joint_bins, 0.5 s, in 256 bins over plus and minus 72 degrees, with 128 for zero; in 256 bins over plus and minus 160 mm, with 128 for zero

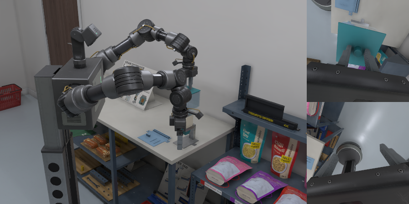R joints 126 33 -126 95 -73 28 147, 550 -314 1106, 0 0 -100, 0 -100 0, 110. L joints 128 6 -129 72 -69 46 -74, 607 152 1173, 0 -1 -100, 71 71 0, 34. Torso joints 768. Base. Camera 492 -1612 1854, -4 92 -40, 100 4 0

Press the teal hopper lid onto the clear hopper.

128 128 128 128 128 128 128 255 130 127 127 126 126 131 126 105 128 128 128 128
